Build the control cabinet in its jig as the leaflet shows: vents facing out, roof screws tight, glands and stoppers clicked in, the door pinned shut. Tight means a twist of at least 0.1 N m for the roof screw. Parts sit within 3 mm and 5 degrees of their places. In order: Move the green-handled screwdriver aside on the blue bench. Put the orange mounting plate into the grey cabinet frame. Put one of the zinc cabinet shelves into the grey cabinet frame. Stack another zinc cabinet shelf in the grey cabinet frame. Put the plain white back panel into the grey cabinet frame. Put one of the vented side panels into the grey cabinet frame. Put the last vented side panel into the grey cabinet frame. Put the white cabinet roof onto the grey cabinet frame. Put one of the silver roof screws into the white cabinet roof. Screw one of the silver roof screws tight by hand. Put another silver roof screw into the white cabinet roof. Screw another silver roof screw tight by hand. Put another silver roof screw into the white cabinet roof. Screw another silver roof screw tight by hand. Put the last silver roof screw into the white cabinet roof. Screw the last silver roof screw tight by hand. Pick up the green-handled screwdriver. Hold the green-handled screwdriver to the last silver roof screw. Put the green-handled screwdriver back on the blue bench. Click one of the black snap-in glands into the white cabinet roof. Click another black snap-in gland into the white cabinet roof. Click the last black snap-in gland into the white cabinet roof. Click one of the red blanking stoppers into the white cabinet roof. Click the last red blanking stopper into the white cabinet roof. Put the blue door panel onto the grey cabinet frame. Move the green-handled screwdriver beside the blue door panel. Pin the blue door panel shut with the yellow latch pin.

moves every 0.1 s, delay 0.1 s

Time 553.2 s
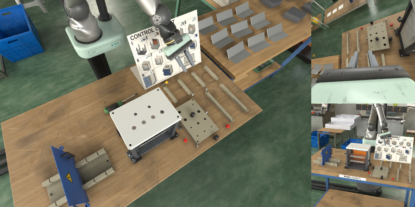C561 R540629364554576464421531447030e440534424

R528541499503484525500
R525545500504483524500
R520548500506483523500
R514550502507482521500
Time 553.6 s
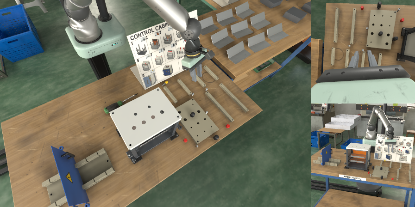C561 R552647364528594480430505429027e457552409

R508549503508483518500
R503545504509485516500
R501534503507489512500
R500522502504492507500
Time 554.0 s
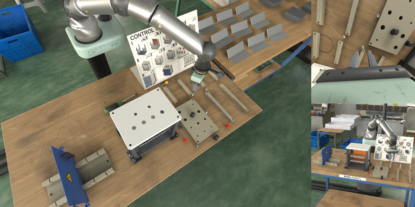C561 R555668365504600497449499414027e472579400

R500509501502496503500
hold
R500501500
hold
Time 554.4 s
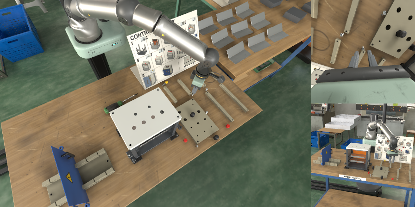C561 R555672366500600500454500411027e475588400

hold
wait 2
R500507500
R500515500
R500519501
